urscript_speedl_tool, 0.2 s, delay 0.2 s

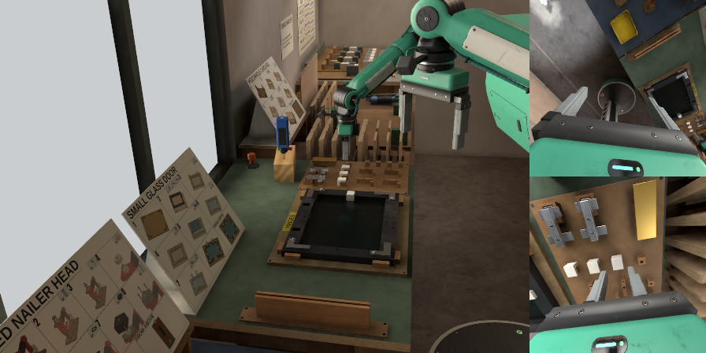R 250 754 1854, 0 100 0, 24 0 97, 38. L 281 354 950, 1 100 0, -56 0 83, 110. Base. Camera 821, -2 41 91, 100 6 0

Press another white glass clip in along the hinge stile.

speedl(in_tool([-0.007, -0.001, 0.077, 0.01, -0.05, 0.00]), a=5) # right
rq_move(167) # right
speedl(in_tool([0.000, 0.000, 0.000, 0.00, 0.00, 0.00]), a=5) # left
rq_move(0) # left
set_base([0.000, 0.000, 0.00])
